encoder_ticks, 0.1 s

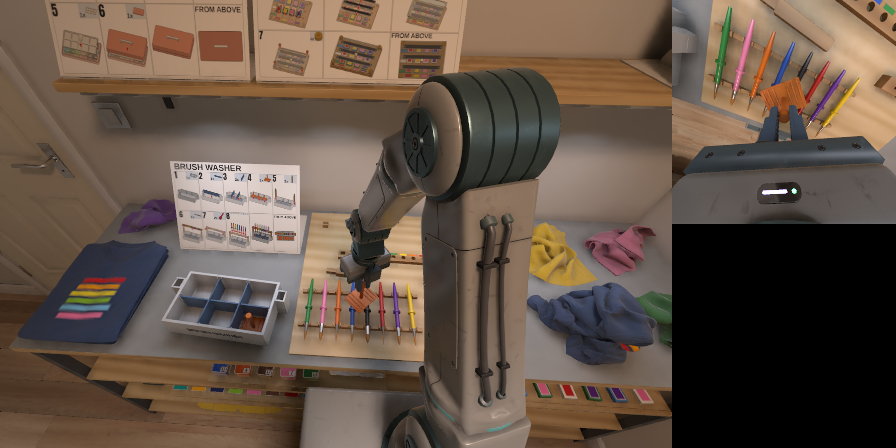R joints -16 23 1 131 -1 26 -12, 416 104 154, 0 0 -100, 48 -87 0, 14. Torso joints 609. Base. Camera 4 154 801, 69 3 -72, 5 -100 0
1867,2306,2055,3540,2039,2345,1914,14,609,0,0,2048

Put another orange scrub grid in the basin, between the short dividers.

1754,2311,2037,3510,2061,2369,2080,0,609,0,0,2048
